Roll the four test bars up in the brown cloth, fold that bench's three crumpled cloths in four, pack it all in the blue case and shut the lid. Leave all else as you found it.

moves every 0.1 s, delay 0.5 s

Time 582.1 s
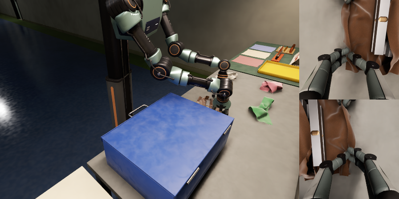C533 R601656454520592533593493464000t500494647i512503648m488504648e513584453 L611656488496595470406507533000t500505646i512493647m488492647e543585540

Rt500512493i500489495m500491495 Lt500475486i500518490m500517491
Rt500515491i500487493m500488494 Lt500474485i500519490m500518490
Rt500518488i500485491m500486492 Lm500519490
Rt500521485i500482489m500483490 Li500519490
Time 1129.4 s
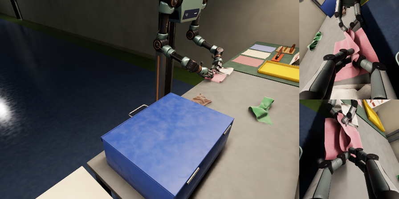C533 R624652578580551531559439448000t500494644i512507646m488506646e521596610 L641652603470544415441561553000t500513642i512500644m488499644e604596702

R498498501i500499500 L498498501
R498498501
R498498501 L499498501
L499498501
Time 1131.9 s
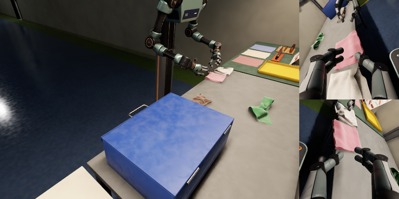C533 R609644574580551531559439448026t500478646i512521646m488521646e505592606 L641643617471545415441561553026t500522646i512479646m488479646e603592718

L500500500
hold
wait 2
R511492491499502502500 L512492490503497498500
R523486483497504505500 L525485480507495497500
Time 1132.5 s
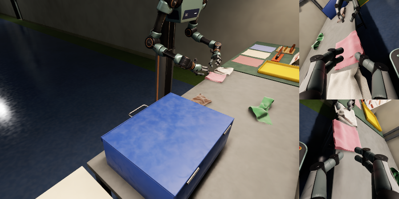C533 R610644574580551531559439448026t500478646i512521646m488521646e505592606 L641644617471545415441561553026t500522646i512479646m488479646e603592718

R529482478496505507500 L532482475509494496500
R529483478497505508500 L532483475509494496500
R529482477497506508500 L532483475509493496500
R528482478497506507500 L531483475509493496500
R527482479496505507500 L530482475509494496500
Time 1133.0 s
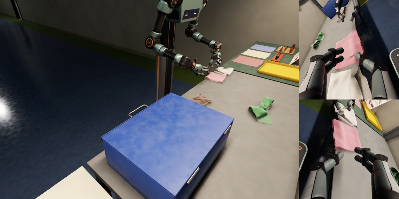C533 R613642572580553529559439447026t500478646i512521646m488521646e509593605 L644642614474547416441561553026t500522646i512479646m488479646e605594714

R527483479496505507500 L530482476509494496500
R527483479496505507500 L530483476509494496500
R528482479497505507500 L530483476509494496500
R528482479497505507500 L530483476509494496500
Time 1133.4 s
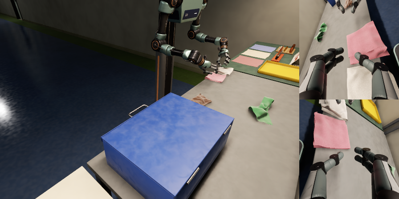C533 R625635562575563520562443445026t500478646i512521646m488521646e523596602 L658635604484559421439557555026t500522646i512479646m488479646e610596702

R526483480497505507500 L528483477508494496500
R515489488497503505500 L517488486505496497500
R504495497 L505495496
hold
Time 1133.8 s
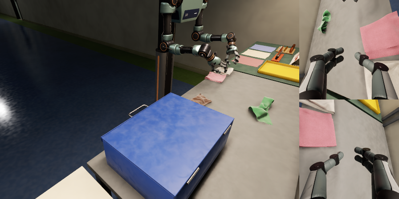C533 R637629553570571512563447444026t500478646i512521646m488521646e539596598 L672629593494570429437553557026t500522646i512479646m488479646e618596686

L498498502500500500500
hold
hold
hold
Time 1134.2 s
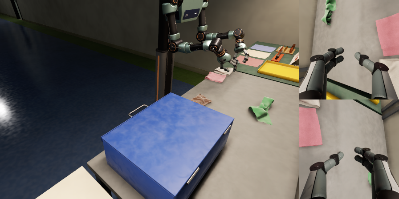C533 R646624545564577506565450442026t500478646i512521646m488521646e550594595 L682624586501576436436550558026t500522646i512479646m488479646e622594676

R500499500
B502498500
B507491500
B514482500
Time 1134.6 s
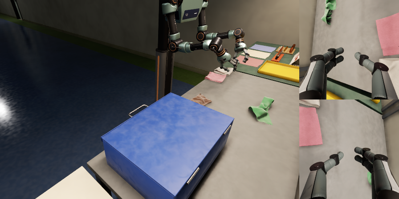C533 R645624546564577505565450442026t500478646i512521646m488521646e550594595 L681623586501577436436550558026t500522646i512479646m488479646e622594676

B522472501
B528464501
B534456500
B537453500
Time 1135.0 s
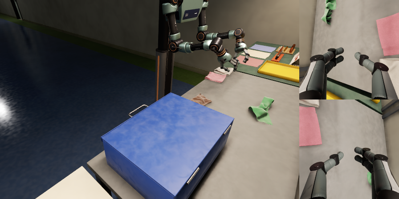C533 R645623545564577505565450442026t500478646i512521646m488521646e550594593 L682623585501576435436550558026t500522646i512479646m488479646e622594674

B541448501
B541448501
B541448501
B540450501
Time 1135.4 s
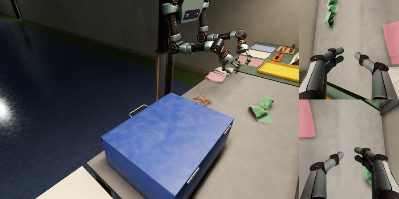C533 R645623530564577505565450443026t500478646i512521646m488521646e549594575 L681624570501576435435550558026t500522646i512479646m488479646e621594656

L499499500 B536455501
B532459500
B525468500
B519476500
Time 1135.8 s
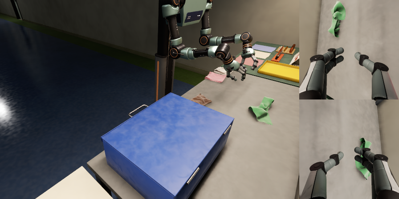C533 R643624502564577505565450443026t500478646i512521646m488521646e547594547 L679624542501577436435550558026t500522646i512479646m488479646e619594628

B511486500
hold
hold
hold
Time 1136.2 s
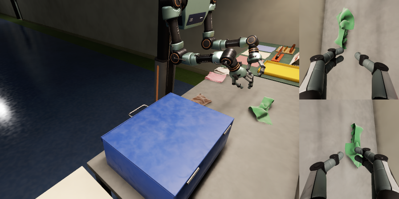C533 R642624478564577506565450442026t500478646i512521646m488521646e546594526 L678624518502577436435550558026t500522646i512479646m488479646e618594607

hold
hold
hold
hold
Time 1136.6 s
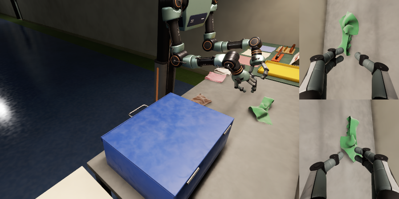C533 R641624472564577506565450443026t500478646i512521646m488521646e545594521 L677624512502577436435550558026t500522646i512479646m488479646e618594602

hold
hold
hold
hold
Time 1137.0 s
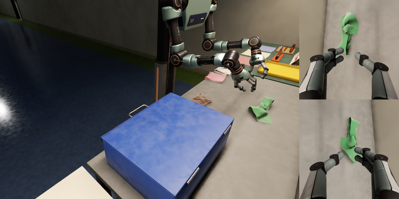C533 R641624472564577506565450443026t500478646i512521646m488521646e546594521 L677624513502577436435550558026t500522646i512479646m488479646e618594602

B501495500
B503483500
B507467500
B510453501
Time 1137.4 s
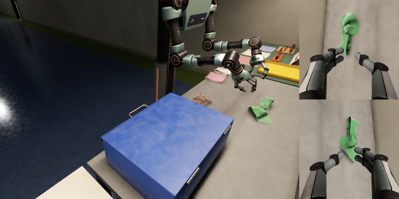C533 R641624472564577506565450443026t500478646i512521646m488521646e545594521 L677623513502576436435550558026t500522646i512479646m488479646e618594602

B511445501
B511442500
B511444500
B510453501
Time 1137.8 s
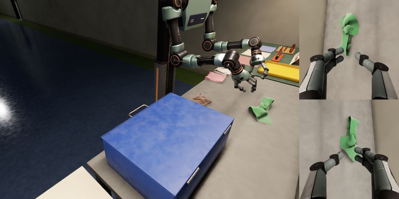C533 R640623470564577505565450443026t500478646i512521646m488521646e542594515 L676624510501576435435550557026t500522646i512479646m488479646e614594596

B507465501
B504480500
hold
hold
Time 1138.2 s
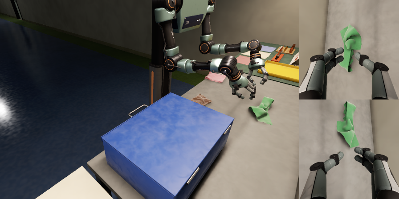C533 R627624447564577506565450443026t500478646i512521646m488521646e530594494 L663624487502577436435550558026t500522646i512479646m488479646e602594575

hold
hold
hold
hold
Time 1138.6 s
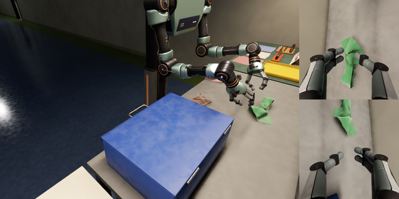C533 R620624436564576506565450443026t500478646i512521646m488521646e525594486 L656624476502577436435550558026t500522646i512479646m488479646e597594567

hold
hold
hold
R497506512502498498500 L496505503499504495500t500495500i500504500m500505500
